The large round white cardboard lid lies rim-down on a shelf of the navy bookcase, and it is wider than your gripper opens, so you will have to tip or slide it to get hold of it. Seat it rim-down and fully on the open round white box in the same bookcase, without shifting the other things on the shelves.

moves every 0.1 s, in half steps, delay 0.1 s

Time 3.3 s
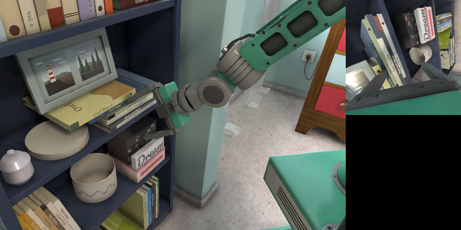C534 R478613413427559535543579456109e582502365

R512492479504502502495
R518494455506502503500
R515498439508504503495
R490498429510504505500
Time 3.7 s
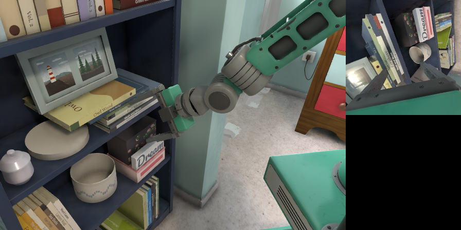C534 R480612407427557537542581458102e584500362

R461502422514506505503
R439506416515506507500
R433504414515506507500
R433504414513506507500
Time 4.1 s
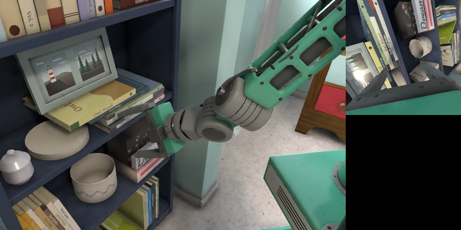C534 R472612391426550545537586464106e577504353

R433506416513506507503
R431506416513506507500
R431506418515506507500
R427504439513506507500
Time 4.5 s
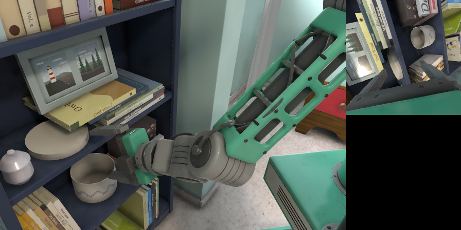C534 R458614374426542552532590471109e564514340

R422506469512504505500
R423504507508502505500
R429502534
R435502551502500502500
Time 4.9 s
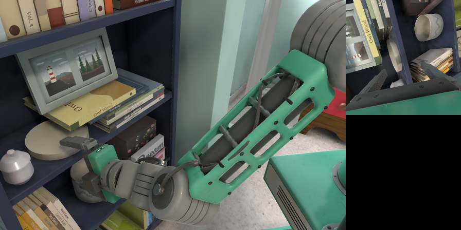C534 R442615370427536558528593477109e553526333

R437500555502500502500
R448502548
R459500537502500500500
R476500522
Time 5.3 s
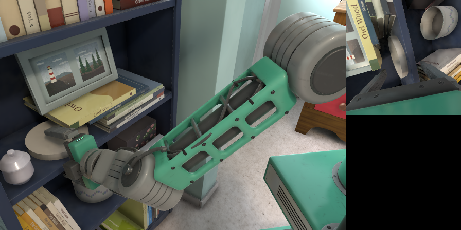C534 R431615380427535559527594478109e547533338

hold
hold
hold
hold
R505500507
